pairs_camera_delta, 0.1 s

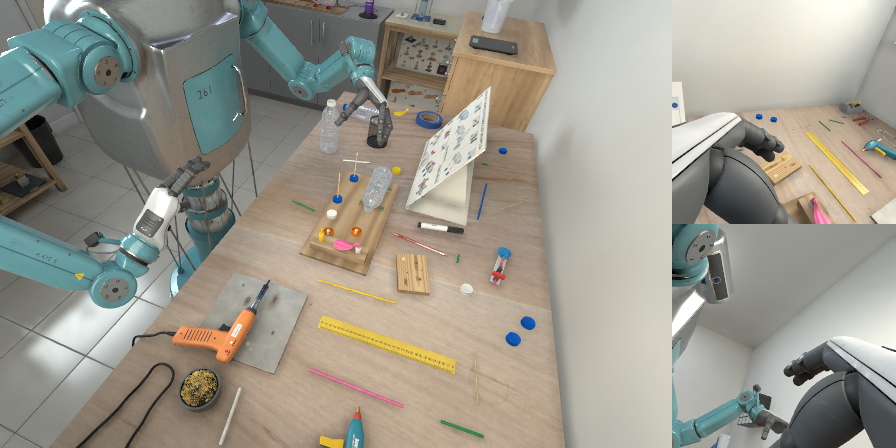R -283 -75 660, 29 -51 81, 48 -65 -59, 96, tips 15 -12 123, 21 106 124, 4 106 125. L 59 -235 839, -45 89 -2, -87 -43 25, 96, tips 15 12 123, 21 -106 124, 4 -106 125. Base. Camera 1471, 7 -69 -72

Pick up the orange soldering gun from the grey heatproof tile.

R: position x=+0 y=+4 z=+12 rotation rx=-13.5 ry=-1.8 rz=-12.7 thumb thumb_x=+0 thumb_y=+0 thumb_z=+0 index index_x=+0 index_y=+0 index_z=+0 middle middle_x=+0 middle_y=+0 middle_z=+0
